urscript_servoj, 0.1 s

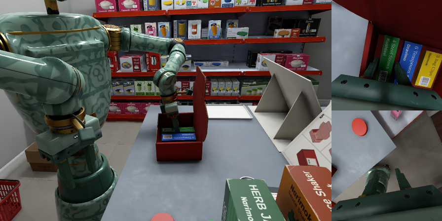R joints 120 45 -127 106 -100 80 -152, 468 -246 996, 0 0 -100, 4 -100 0, 46. L joints 83 48 -102 118 88 -95 139, 426 220 883, 17 11 -98, 57 -82 1, 46. Torso joints 350. Base. Camera 826 -420 1301, -53 74 -41, 82 57 -3
servoj([2.0996, 0.7771, -2.2146, 1.8447, -1.7529, 1.3878, -2.6489]) # right
rq_move(148) # right
servoj([1.4421, 0.8314, -1.7738, 2.0519, 1.5338, -1.6494, 2.4309]) # left
rq_move(148) # left
set_torso([0.350])
set_base([0.000, 0.000, 0.0000])

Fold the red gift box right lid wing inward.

servoj([1.5453, 0.8562, -1.7540, 2.1252, 1.6704, -1.7342, 2.4741]) # left
set_base([0.000, 0.000, 0.0001])
